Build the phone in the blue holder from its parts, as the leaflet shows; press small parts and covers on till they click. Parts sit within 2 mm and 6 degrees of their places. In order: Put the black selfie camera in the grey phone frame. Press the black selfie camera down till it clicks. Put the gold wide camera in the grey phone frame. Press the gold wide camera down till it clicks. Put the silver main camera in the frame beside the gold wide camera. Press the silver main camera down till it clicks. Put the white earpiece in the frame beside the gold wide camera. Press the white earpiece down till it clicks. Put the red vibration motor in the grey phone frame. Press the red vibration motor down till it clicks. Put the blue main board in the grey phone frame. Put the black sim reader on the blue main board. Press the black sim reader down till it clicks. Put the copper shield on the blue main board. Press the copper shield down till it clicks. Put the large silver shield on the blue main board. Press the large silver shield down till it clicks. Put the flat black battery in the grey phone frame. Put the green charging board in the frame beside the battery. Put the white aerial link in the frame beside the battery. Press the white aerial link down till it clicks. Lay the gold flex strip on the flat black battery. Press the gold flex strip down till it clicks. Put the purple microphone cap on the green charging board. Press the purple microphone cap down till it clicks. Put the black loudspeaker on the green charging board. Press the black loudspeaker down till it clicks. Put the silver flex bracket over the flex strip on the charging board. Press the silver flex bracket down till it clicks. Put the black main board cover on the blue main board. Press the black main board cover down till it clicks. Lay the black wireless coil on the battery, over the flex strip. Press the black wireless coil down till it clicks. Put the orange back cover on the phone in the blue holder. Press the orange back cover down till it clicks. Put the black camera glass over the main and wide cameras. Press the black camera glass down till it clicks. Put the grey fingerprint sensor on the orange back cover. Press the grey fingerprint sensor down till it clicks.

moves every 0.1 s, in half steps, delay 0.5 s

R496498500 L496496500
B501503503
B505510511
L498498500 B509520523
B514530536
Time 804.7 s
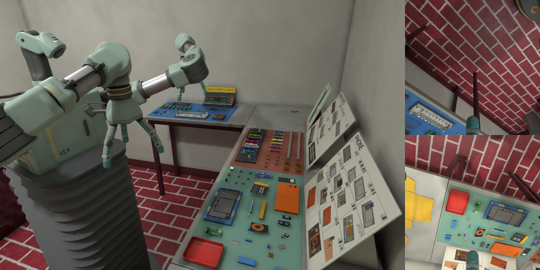C525 R446579403500600500554500584142t500418647i571541647m429541647e410540346 L479583554500600500446500416142t500582647i571459647m429459647e489540488

R509500507 L509506507 B517540547
B521549556
B523557564
B525561570
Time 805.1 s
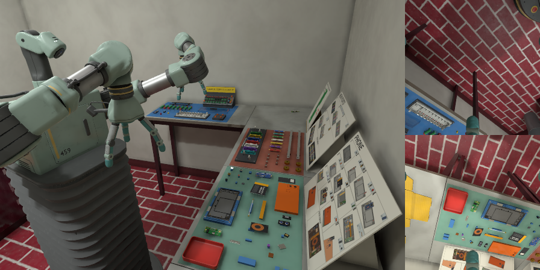C525 R448579405500600500552500585142t500418647i571541647m429541647e412540348 L478582557501600500448500415142t500582647i571459647m429459647e489540490

B525564574
B526566575
B526566575
B525563572
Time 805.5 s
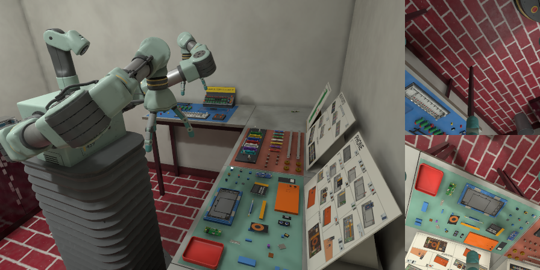C525 R470579427500600500540500592142t500418647i571541647m429541647e438540364 L479583582500600500460500408142t500582647i571459647m429459647e497541514

B524559568
B522553560
B519545552
B515536542
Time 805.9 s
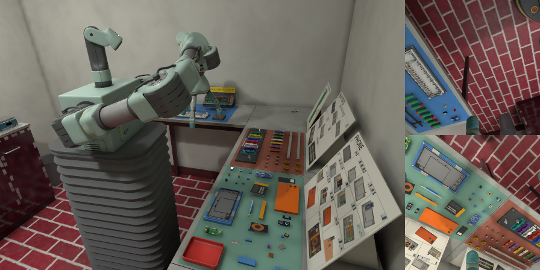C525 R495579467500600500521500598142t500418647i571541647m429541647e476539396 L472583620500600500479500402142t500582647i571459647m429459647e504540556

B511526531
B507515518
hold
hold
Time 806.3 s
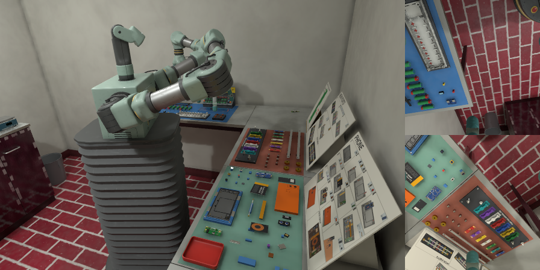C525 R510579506500600499503501600142t500418647i571541647m429541647e505539434 L459583652500600499498499400142t500582647i571459647m429459647e502540596

hold
hold
hold
hold
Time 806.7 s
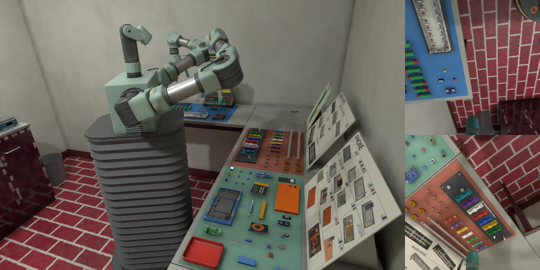C525 R513579523500600499495501600142t500418647i571541647m429541647e516540453 L452583665500600499505499400142t500582647i571459647m429459647e498540615

hold
hold
hold
R501496480500484496500 L498496496
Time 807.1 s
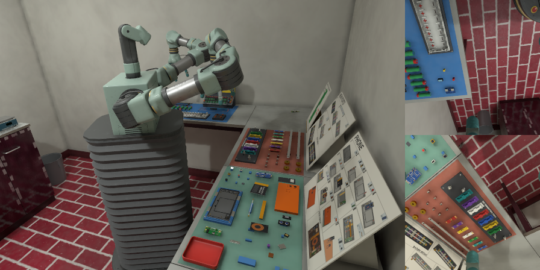C525 R513579521500600500495500600142t500418647i571541647m429541647e517540454 L452582663500600500505500400142t500582647i571459647m429459647e499540615

R505494464497468492500
R513488435493450488500
R520484410491440487500
R524480386489432485500
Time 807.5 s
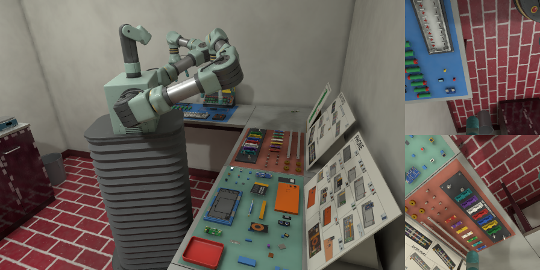C525 R514579522500600500495500600142t500418647i571541647m429541647e517539455 L452583664500600500505500400142t500582647i571459647m429459647e498540616

R527480370487426485500
R529478364483420485500
R531478364481416483500
R531478366477414484500
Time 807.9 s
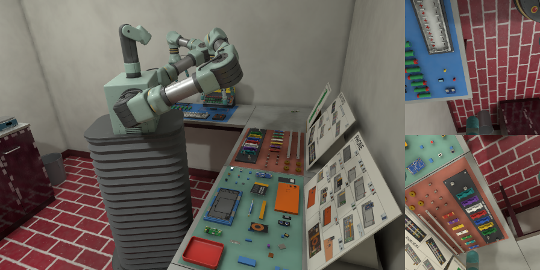C525 R515578515505600498476503597142t500418647i571541647m429541647e515537450 L452583664500600500505500400142t500582647i571459647m429459647e498541616

R531478364473412484500
R529478364467412486500
R531478364465412486500
R529480364463414489500
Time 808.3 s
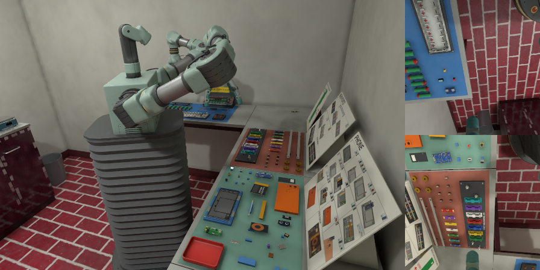C525 R521575494515599495438514577142t500418647i571541647m429541647e508531431 L452583664500600500505500400142t500582647i571459647m429459647e498540616

R531480364461416489500
R529480364459420491500
R531478366459426493500
R527480372462432495500
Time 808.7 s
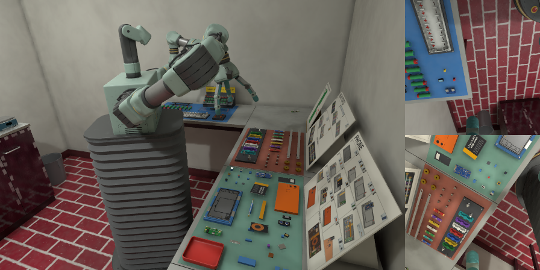C525 R526572471528596490410530533142t500418647i571541647m429541647e494527411 L452583664500600500505500400142t500582647i571459647m429459647e498541616

R526482386464438495500
R518486411466446494500
R513488435470456496500
R505492464478472498500
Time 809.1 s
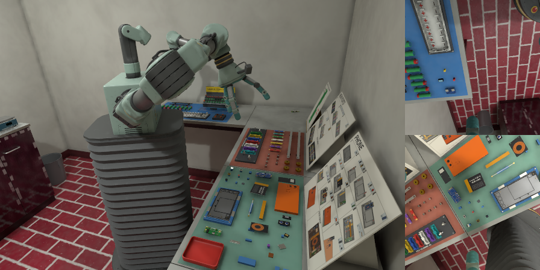C525 R532569447539591486409536480142t500418647i571541647m429541647e479528396 L452583664500600500505500400142t500582647i571459647m429459647e498541616

hold
R500496498496496498500
hold
hold
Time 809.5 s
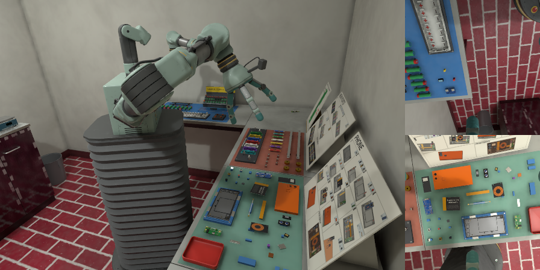C525 R537566429548586483424531443142t500418647i571541647m429541647e467533386 L452583664500600500505500400142t500582647i571459647m429459647e498541616

hold
hold
R494496500
hold
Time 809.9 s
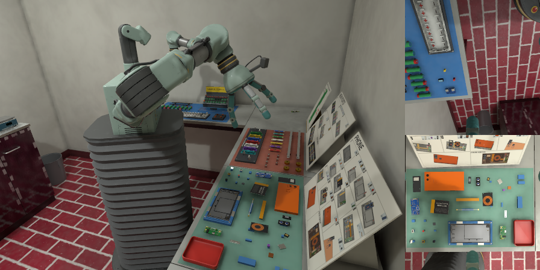C525 R538565425550585481430527434142t500418647i571541647m429541647e465534384 L452583664500600500505500400142t500582647i571459647m429459647e499541616

hold
hold
hold
hold
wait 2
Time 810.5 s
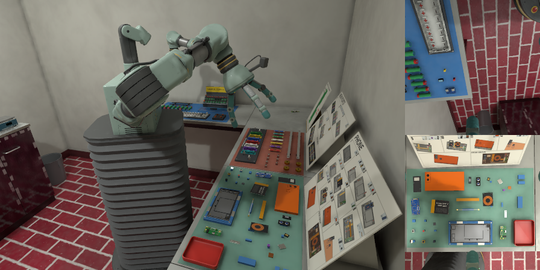C525 R537565426550585481430527434142t500418647i571541647m429541647e465534384 L452583664500600500505500400142t500582647i571459647m429459647e499541616

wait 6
R494510504502500504500t500508500i493496500m507496500
R491524509503498508500t500512500i490494500m510494500
R483548519505498512500t500511500i490494500m510494500
R480564525505498514500t500508499i491495499m509495499
R474580534507500518500t500506500i491495500m509495500
R472586536507500518500t500505500i490495500m510495500
R473590538507498520500t500506500i490494500m510494500
R473592538507498520500t500507500i490494500m510494500
R473592538508498522500t500508500i490494500m510494500
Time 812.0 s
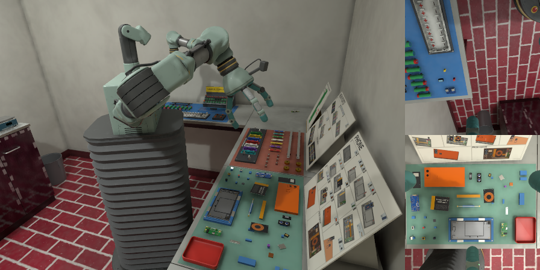C525 R536569427547587483429525434126t500429647i561535647m439535647e466535384 L452583664500600500505500400142t500582647i571459647m429459647e499541616

R473592538508498522500t500508500i490494498m510494498
R473592538508498522500t500508500i490494494m510494494
R473592538508498522500t500509500i490494490m510494490e537528513
R473592538510498521500t500509500i489494488m511494488
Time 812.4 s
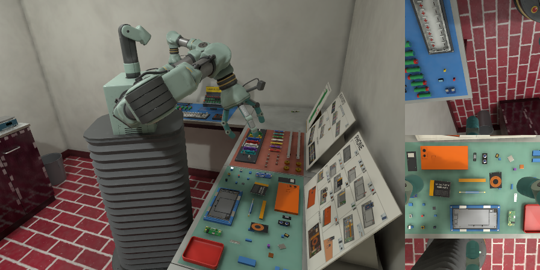C525 R532583433538591486427521435104t500436647i550529647m450529647e470540384 L452583664500600500505500400142t500582647i571459647m429459647e499541616

R473592538510498521500t500511494i490494491m510494491
R473592538508498522500t500512490i490494495m510494495
R473590538507500520500t500512488i491495498m509495498
R474588536507500518500t500512491i489494500m511494500
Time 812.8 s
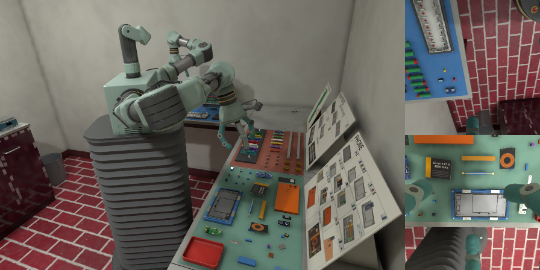C525 R527600440526596491426514434078t500446647i537522645m462522645e475545385 L452583664500600500505500400142t500582647i571459647m429459647e498541616

R476580534507500516500t500509495i496498500m504498500
R480564525505498514500t500507498i496498500m504498500
R485546519505498512500t500505500i497498500m503498500
R491526511t500505500
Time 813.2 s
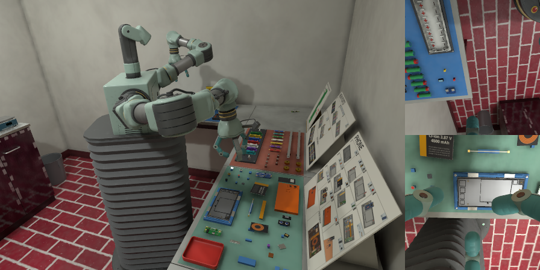C525 R523616447514599495425507434049t500460642i525514633m475514633e482551388 L452583664500600500505500400142t500582647i571459647m429459647e498541616

R494510504502500504500t500506500
Rt500506500
Rt500505500
Rt500500499i499499499m501499499
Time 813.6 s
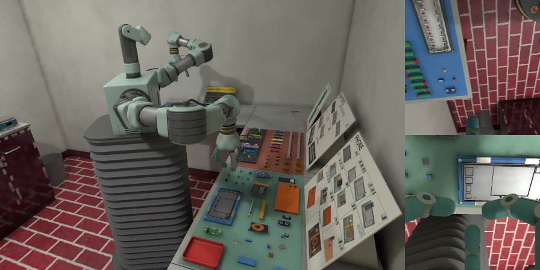C525 R519630453504600499425502434028t500473633i517510633m483510633e488558391 L452583664500600500505500400142t500582647i571459647m429459647e498541616

Rt500502499i496498498m504498498
Rt500502500i500501500m500501500
Rt500503499i497499498m503499498
R500498498t500502501i502501501m498501501
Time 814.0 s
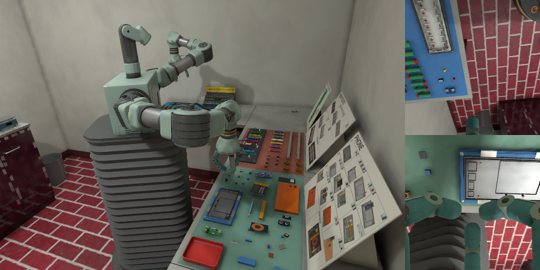C525 R518634454500600500425500434019t500480633i514508633m486508633e489560392 L452583664500600500505500400142t500582647i571459647m429459647e498541616

hold
hold
R498498500
hold
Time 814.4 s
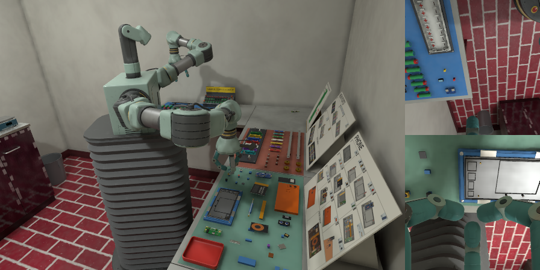C525 R518634454500600500425500434014t500482632i512507632m488507632e489560391 L452583664500600500505500400142t500582647i571459647m429459647e498541616

hold
R497506510
R496516524
R495532544500502500500
R494546561
R493558579500504500500e567530565
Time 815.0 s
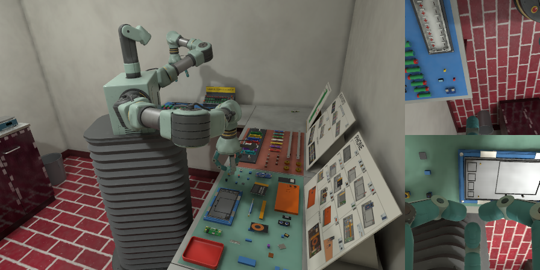C525 R518634454500600500425500434016t500484633i514508632m486508632e489560392 L452583664500600500505500400142t500582647i571459647m429459647e498541616

R492566587
R492566587500504500500
R493564575
R496552550502502498500
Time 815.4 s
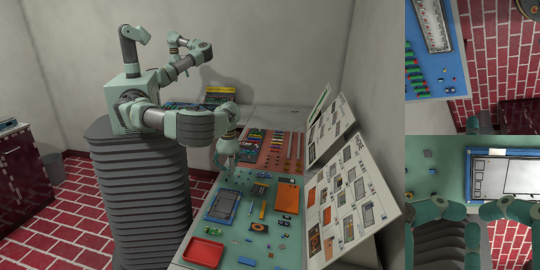C525 R518637459500600500425500434016t500484633i514508632m486508632e492561394 L452583664500600500505500400142t500582647i571459647m429459647e498541616

R496542526
R497524508
hold
hold
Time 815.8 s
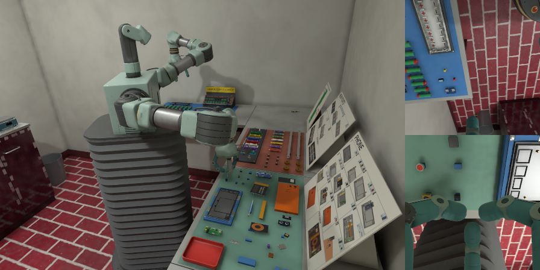C525 R517649473499600500423499436016t500484633i514508633m486508633e503567406 L452583664500600500505500400142t500582647i571459647m429459647e499541616

hold
R500508496
R500516494
R499522492
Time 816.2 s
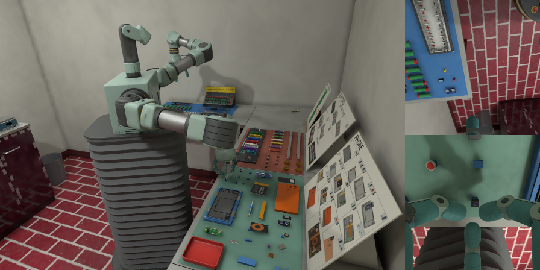C525 R517655478500600500423500436016t500484633i514508633m486508633e508574412 L452583664500600500505500400142t500582647i571459647m429459647e499541616

R500520494
R500514496
R500510496
hold
hold
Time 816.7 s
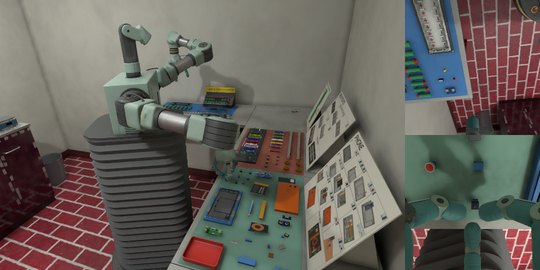C525 R517657478500600500423500436016t500484633i514508633m486508633e508575412 L452583664500600500505500400142t500582647i571459647m429459647e498541616

hold
Rt500505500i497498500m503498500
Ri496497500m504497500
Rt500505500i496497500m504497500
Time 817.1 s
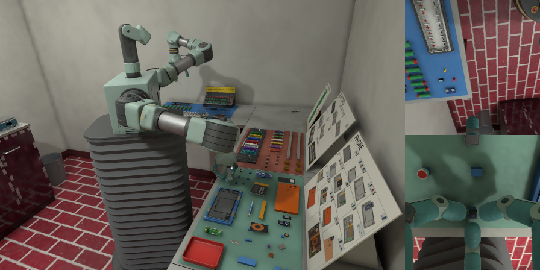C525 R517660477500600501423501436016t500484633i514508633m486508633e507577412 L452583664500600500505500400142t500582647i571459647m429459647e499541616

Rt500505500i496498500m504498500
Rt500505500i495498500m505498500
Rt500501498i498499498m502499498
hold
R498500498
